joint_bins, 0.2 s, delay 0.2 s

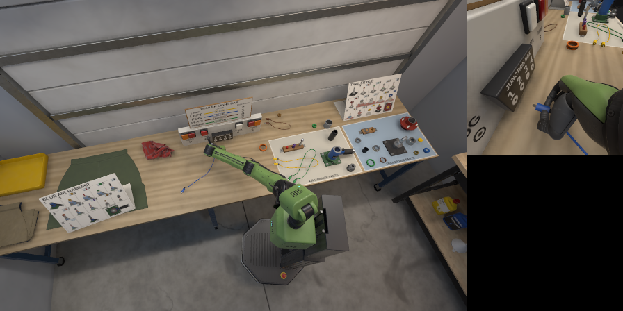R joints 33 38 62 -105 154, 480 -593 34, 36 -38 -85, -93 -24 -28, 3, tips 19 34 106, 18 58 108, 7 45 62, -10 44 55. Torso joints 647. Base. Camera 308 261 1600, 3 -46 -89, -100 -6 0

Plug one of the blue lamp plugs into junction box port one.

131 130 120 135 122 0 128 128 128 128 128 128 128 128 128 128 128 128 128 128 128 128
